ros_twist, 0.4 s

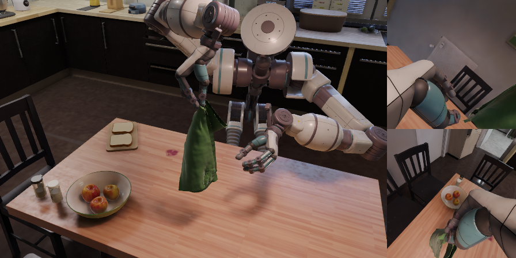R 790 -259 497, 25 27 -93, -8 -95 -30, 0, tips 22 48 154, 30 63 155, 7 59 153. L 741 -91 249, 41 -84 -34, -90 -44 1, 30, tips 21 -33 153, 30 -83 154, 6 -84 155. Camera 1661 -188 937, -85 -8 -53, -11 99 2

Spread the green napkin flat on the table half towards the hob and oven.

right_twist: {linear: {x: 0.000, y: -0.010, z: -0.001}, angular: {x: 0.09, y: 0.08, z: -0.26}}
right_gripper: {position: 0.000}
right_thumb: {thumb_x: 0.000, thumb_y: 0.000, thumb_z: 0.000}
right_index: {index_x: 0.000, index_y: 0.000, index_z: 0.000}
right_middle: {middle_x: 0.000, middle_y: 0.000, middle_z: 0.000}
left_twist: {linear: {x: 0.004, y: -0.009, z: -0.002}, angular: {x: -0.01, y: -0.02, z: 0.02}}
left_gripper: {position: 0.030}
left_thumb: {thumb_x: 0.000, thumb_y: 0.000, thumb_z: 0.000}
left_index: {index_x: 0.000, index_y: 0.000, index_z: 0.000}
left_middle: {middle_x: 0.000, middle_y: 0.000, middle_z: 0.000}
